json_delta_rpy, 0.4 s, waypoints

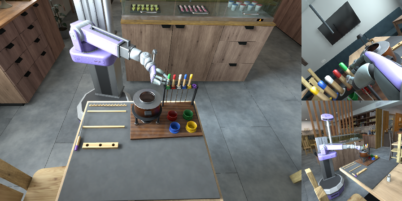R 403 657 235, 27 94 -20, 96 -27 5, 9, tips 16 36 122, 24 60 122, 6 59 123, -8 29 70, -16 30 62. Base. Camera 1148 677 841, -68 -10 -72, -18 98 3

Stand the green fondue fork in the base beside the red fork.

{"arm": {"position": {"x": -0.2, "y": 0.1, "z": -4.7}, "rotation": {"roll": -0.2, "pitch": 0.2, "yaw": 0.0}, "grip": 0.00, "thumb": {"thumb_x": 1.0, "thumb_y": 8.0, "thumb_z": -3.0}, "index": {"index_x": -1.0, "index_y": -4.0, "index_z": -1.0}, "middle": {"middle_x": 0.0, "middle_y": -5.0, "middle_z": -2.0}, "ring": {"ring_x": 0.0, "ring_y": 0.0, "ring_z": -1.0}, "little": {"little_x": 0.0, "little_y": 0.0, "little_z": 1.0}}, "base": {"forward": -0.1, "left": 0.1, "turn_left": 0.0}}
